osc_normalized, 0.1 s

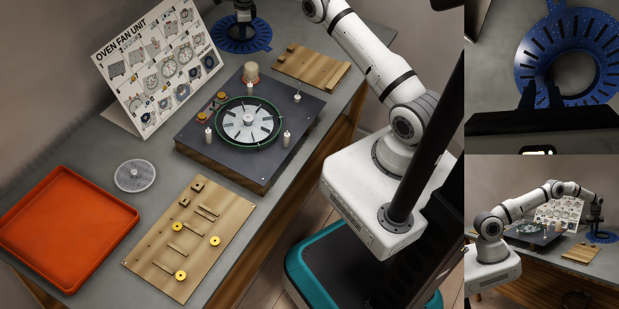R 796 52 44, 0 0 -100, 89 -45 0, 20. Base. Camera -401 826 1170, 52 -32 -79, -52 -85 0

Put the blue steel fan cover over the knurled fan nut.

[0.003, -0.005, -0.002, 0.000, 0.000, 0.000, 0.63, 0.000, 0.000, 0.000]
